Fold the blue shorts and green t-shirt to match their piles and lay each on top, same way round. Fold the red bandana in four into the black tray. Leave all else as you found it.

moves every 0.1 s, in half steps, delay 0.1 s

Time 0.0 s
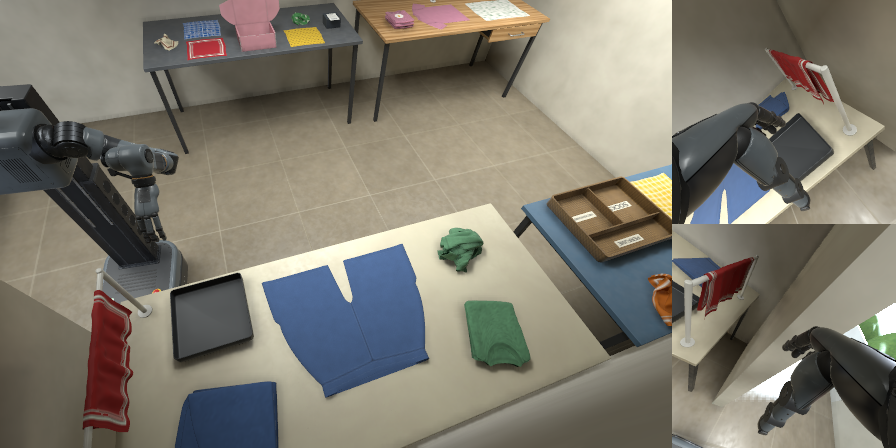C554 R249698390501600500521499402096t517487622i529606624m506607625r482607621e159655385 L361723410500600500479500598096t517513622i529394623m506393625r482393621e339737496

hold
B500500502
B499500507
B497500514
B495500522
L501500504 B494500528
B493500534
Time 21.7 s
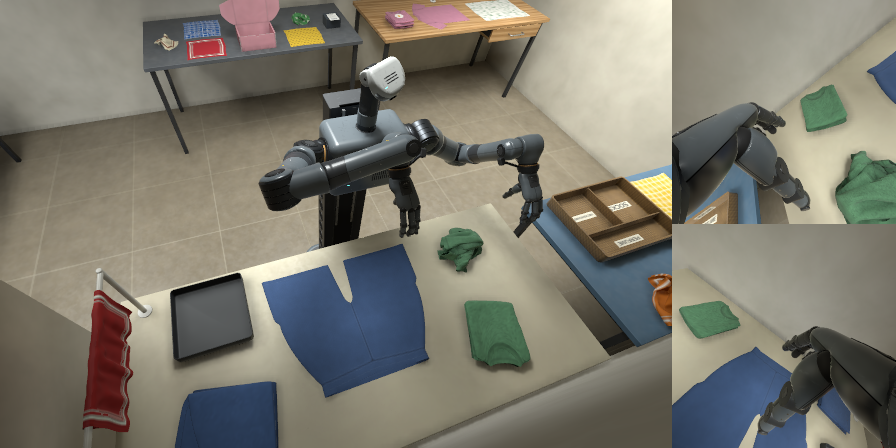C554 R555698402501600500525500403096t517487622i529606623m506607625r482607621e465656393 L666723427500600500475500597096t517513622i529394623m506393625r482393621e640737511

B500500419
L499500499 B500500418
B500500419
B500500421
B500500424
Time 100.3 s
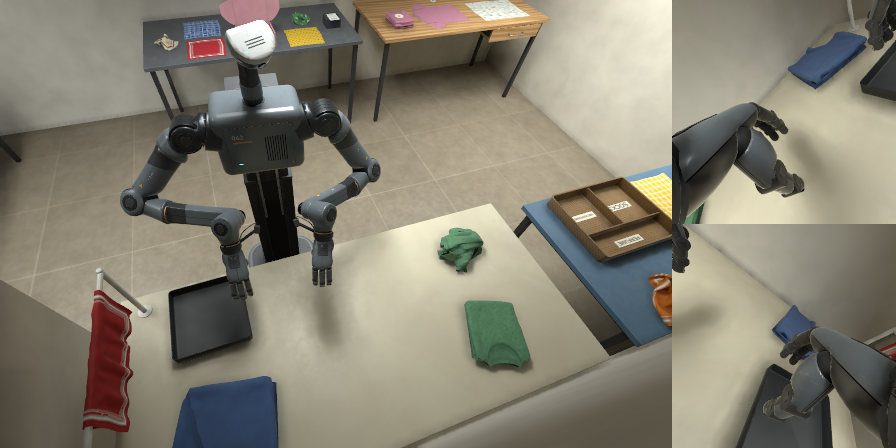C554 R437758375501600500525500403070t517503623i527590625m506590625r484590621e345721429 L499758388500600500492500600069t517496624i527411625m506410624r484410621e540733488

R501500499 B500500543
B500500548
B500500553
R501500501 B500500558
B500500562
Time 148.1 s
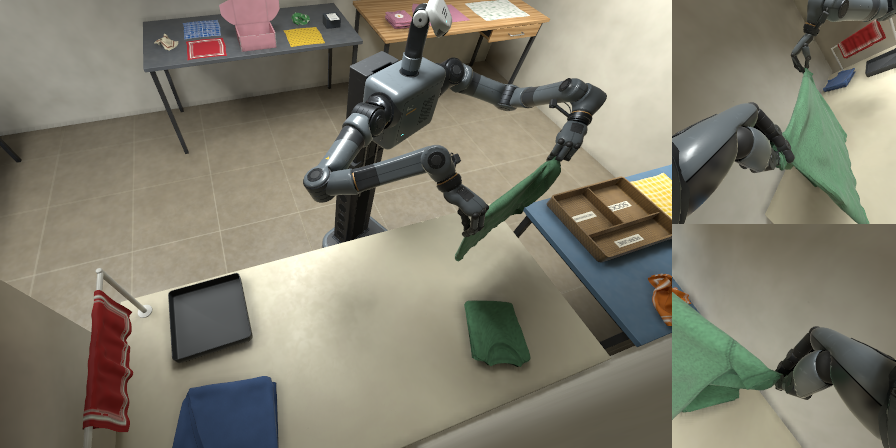C554 R596683382522594474561466428000t514539624i524549625m506550625r487548621e491691430 L683683448483594471546534582000t506446615i523465615m506454564r486457556e687694550

R496500499 B500500447
B500500440
Li499512490 B500500434
R496500501 B500500429
R496500501 L497500500 B500500425
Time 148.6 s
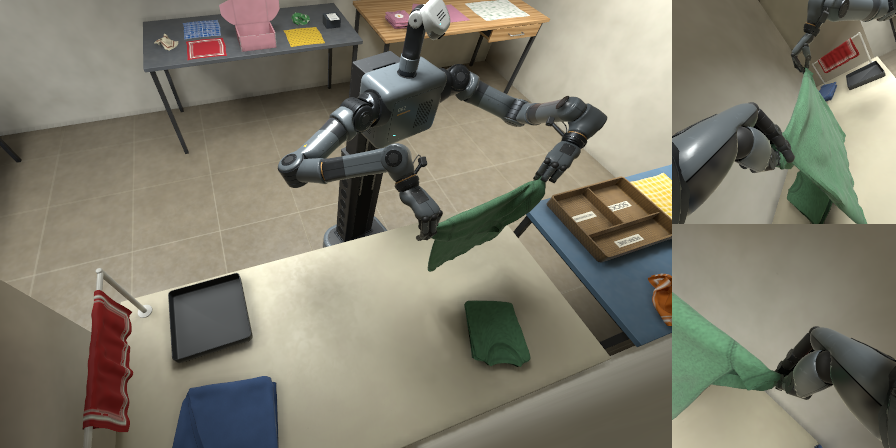C554 R560683378515594470544466417000t514539624i524550625m506550626r487548621e467691450 L660683423477594476564534570000t506446616i523465615m506454564r486457556e687694521

B500500422
L497498500 B500500420
B500500420
B500500421
B500500423
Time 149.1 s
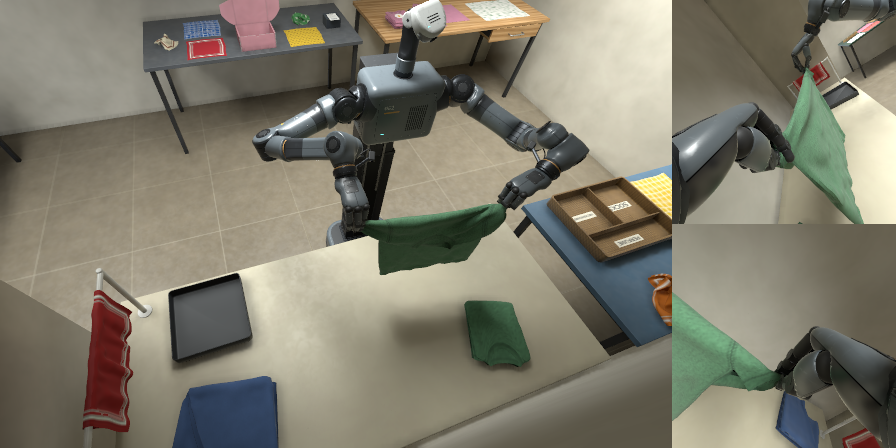C554 R512683386506594467517466407000t514539624i524550625m506550625r487548621e445691482 L621683399471594484581533548000t506446616i523465615m506454564r486457556e676694484

B500500427
L501500501499500501500 B500500432
B500500437
B500500443
R503498500 B500500450
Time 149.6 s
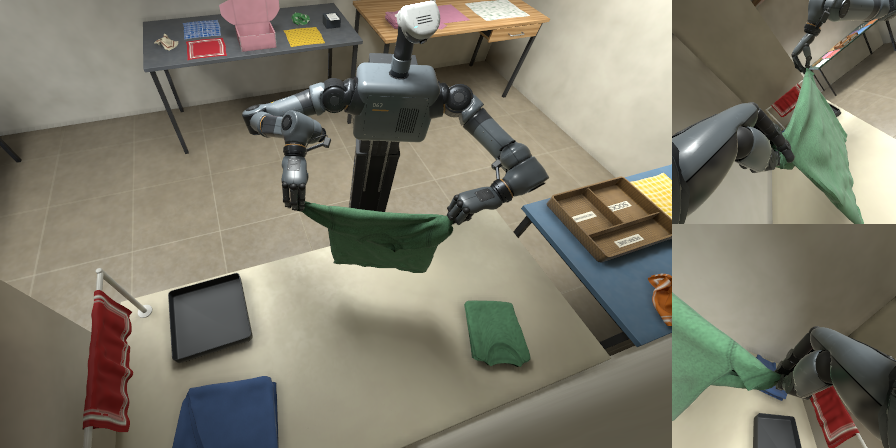C554 R474683404497594466492466406000t514539624i524550625m506550626r487548621e435691514 L582683388467594492591534524000t506446616i523465615m506454564r486457556e659694457

L503498500 B500500459
B500500469
L506500500 B500500478
R504500499 B500500487
R506500497 L506500500
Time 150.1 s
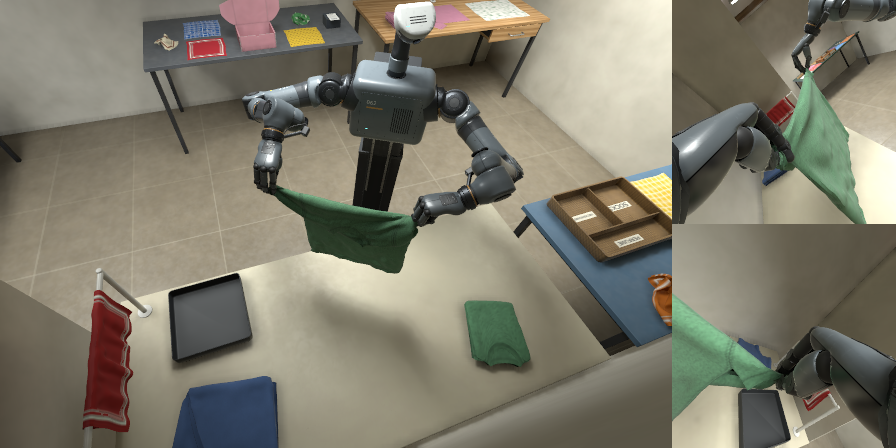C554 R458683417493594467480466408000t514539624i524550625m506550626r487548621e433691528 L563683387466594496593534512000t506446616i523465615m506454564r486457556e649694447

hold
hold
hold
hold
hold
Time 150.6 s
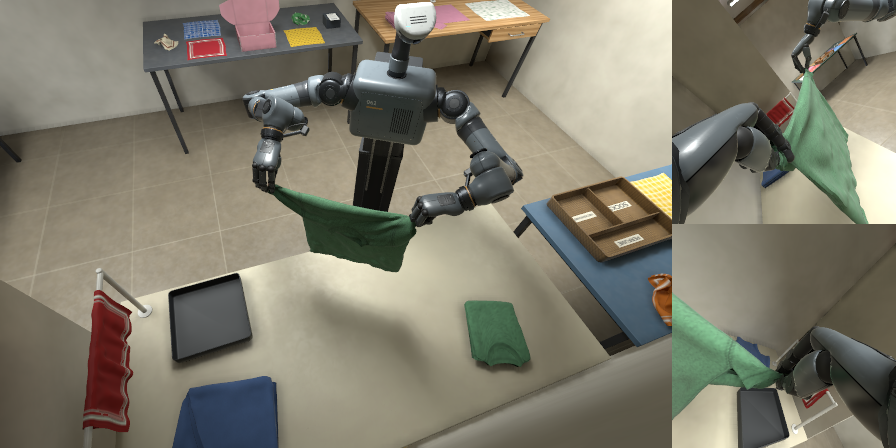C554 R458683416492594467480466408000t513539624i524549625m506550626r487548621e433691527 L563683387466594496593534512000t506446616i523465615m506454564r486457556e649694447

hold
B502500500
B511500500
B526500500
B539500500
B545500500
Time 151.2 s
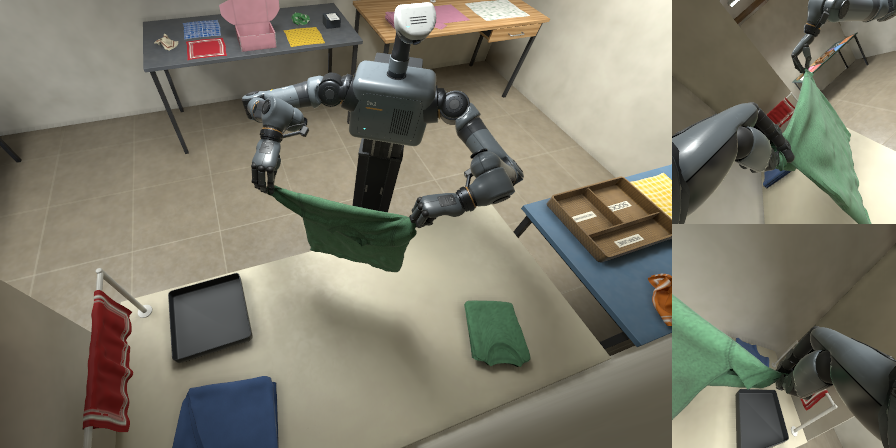C554 R457682411492594466480465409000t514539624i524550625m506550626r487548621e431691517 L562682382466594495593534512000t506446616i523465615m506454564r486457556e647694437

B544500500
B536500500
B522500500
hold
hold
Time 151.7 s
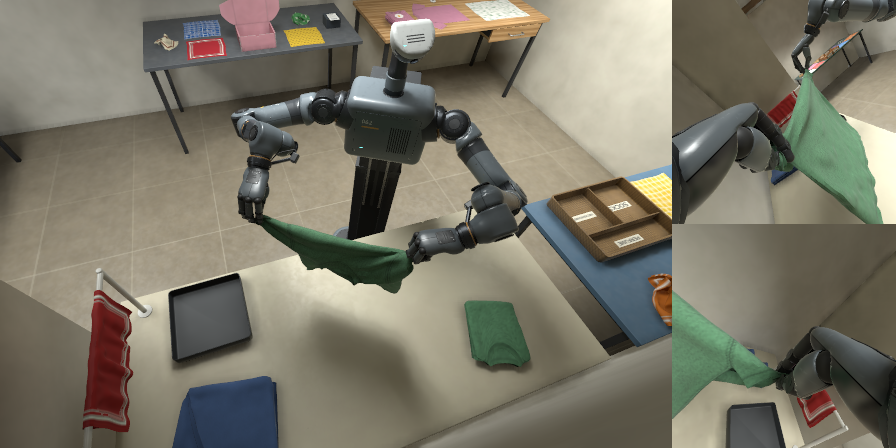C554 R452684388493594468480467408000t514539624i524550625m506550626r487548621e428691502 L557684358466594497593534512000t506446616i523465615m506454564r486457556e644694422

hold
hold
hold
hold
hold
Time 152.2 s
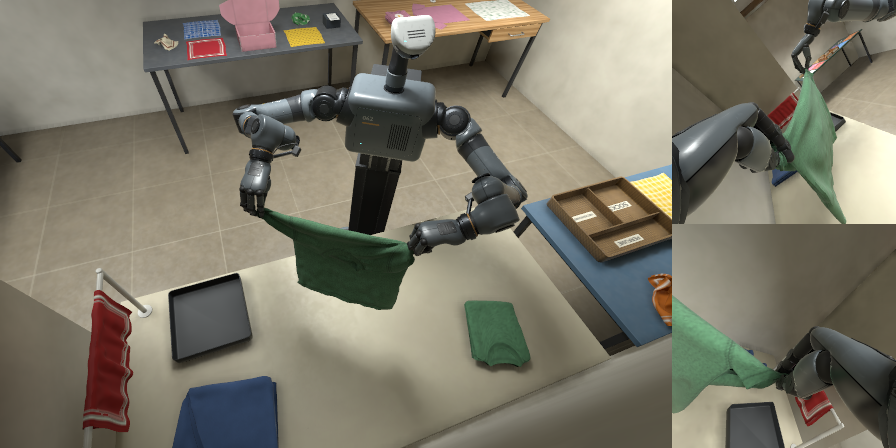C554 R453683392492594467480466408000t514539624i524550625m506550626r487548621e428691502 L558683362466594496593534512000t506446616i523465615m506454564r486457556e644694422

hold
hold
hold
hold
L499504493
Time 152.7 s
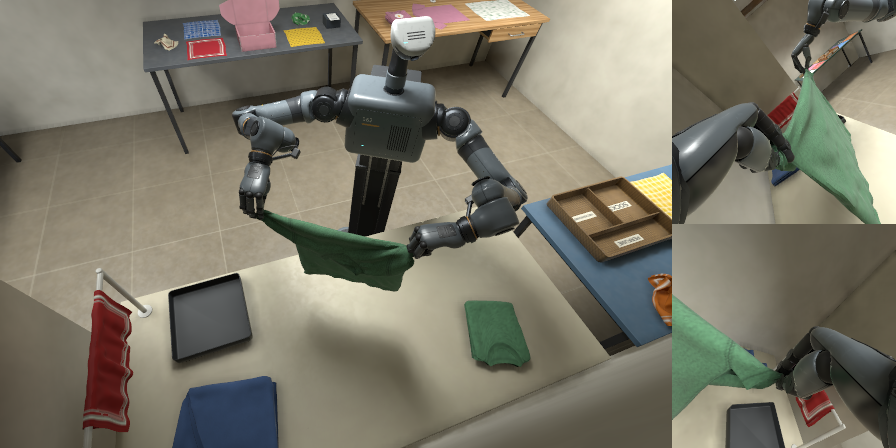C554 R453683392492594467480466408000t514539624i524550625m506550626r487548621e428691502 L558683363466594496593534512000t506446616i523465615m506454564r486457556e644694422

hold
hold
R501498504
hold
hold
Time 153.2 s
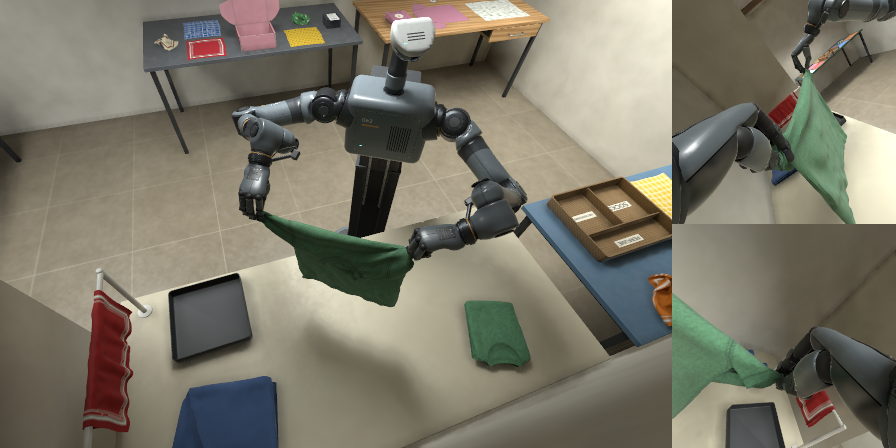C554 R453683391492594467480466408000t513539623i524550625m506550626r487548621e428691502 L558683362466594496593534512000t506446616i523465615m506454564r486457556e644694422

hold
hold
hold
hold
hold
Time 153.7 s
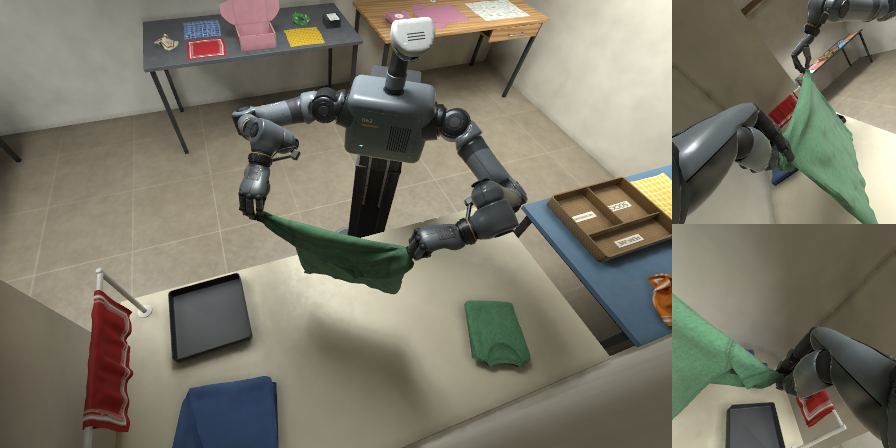C554 R453683391492594467480466408000t513539623i524550625m506550626r487548621e428691502 L558683362466594496593534512000t506446616i523465615m506454564r486457556e644694422

hold
hold
hold
hold
hold
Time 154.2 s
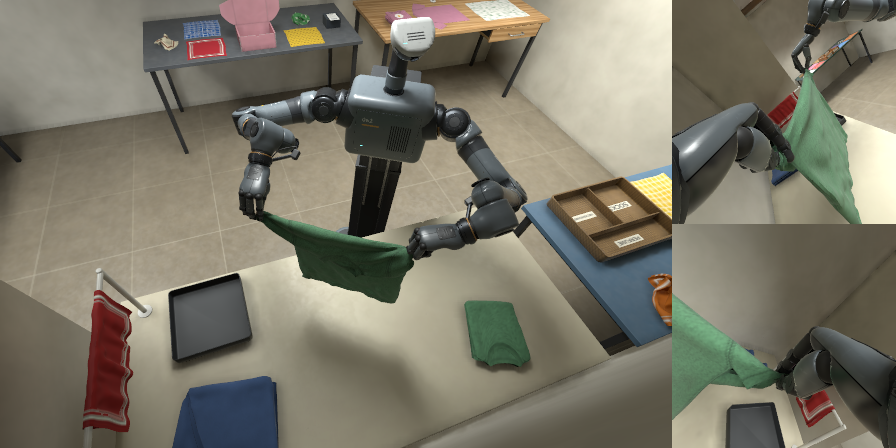C554 R453683391492594467480466408000t513539623i524550625m506550626r487548621e428691502 L558683362466594496593534512000t506446616i523465615m506454564r486457556e644694422

hold
hold
hold
hold
hold
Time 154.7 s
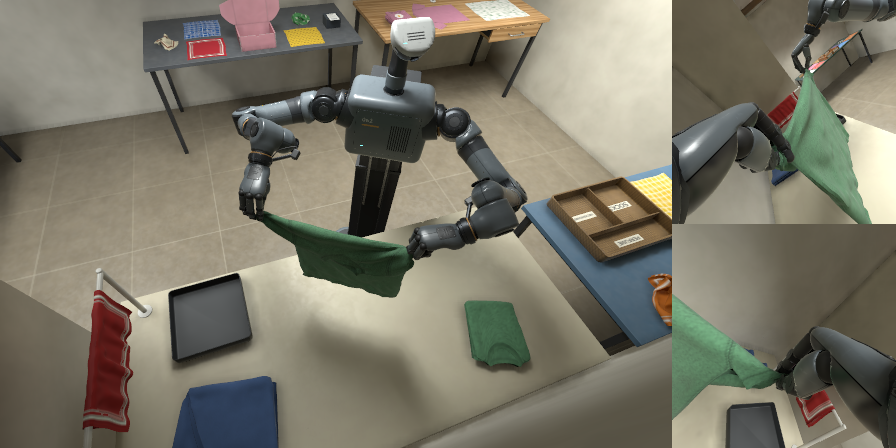C554 R453683391492594467480466408000t513539623i524550625m506550626r487548621e428691502 L558683362466594496593534512000t506446616i523465615m506454564r486457556e644694422

hold
hold
hold
hold
hold
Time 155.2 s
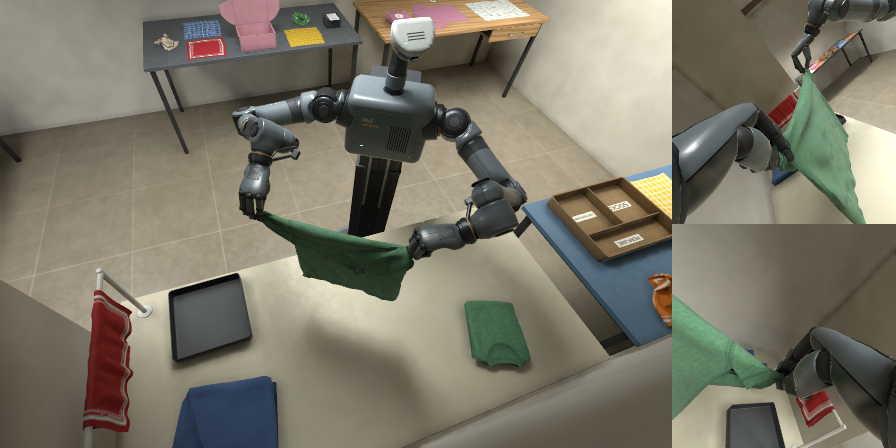C554 R453683391492594467480466408000t513539623i524550625m506550626r487548621e428691502 L558683362466594496593534512000t506446616i523465615m506454564r486457556e644694422

hold
hold
R503502486499498501500 L504502490497498500500
R508506469496498501500 L508506477493498501500
R511510452493496501500 L513510465490496501500
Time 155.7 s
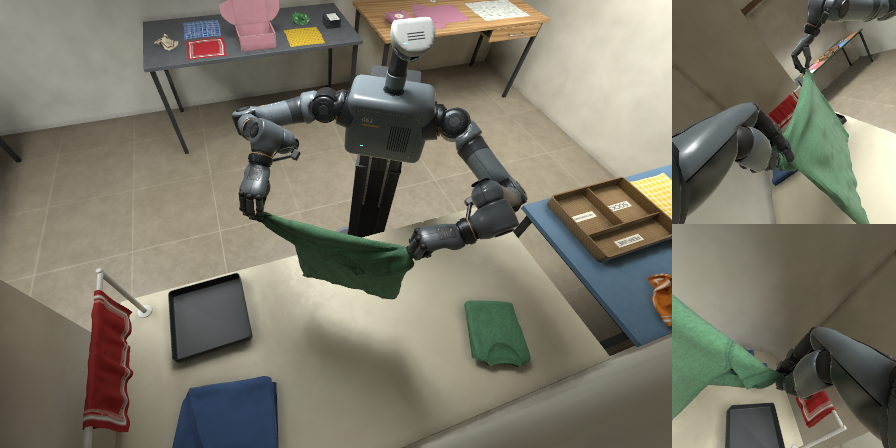C554 R453684389492594466481465408000t513539623i524549625m506550626r487548621e428690500 L558683360466594494593534512000t506446616i523465615m506454564r486457556e644694422

R514514443492494503500 L515514453487494501500
R514516441490494504500 L515518450484494502500
R514518441489496503500 L514520455484494502500
R514520443489496503500 L514520457484494502500
R512522445490494504500 L514522457484494502500
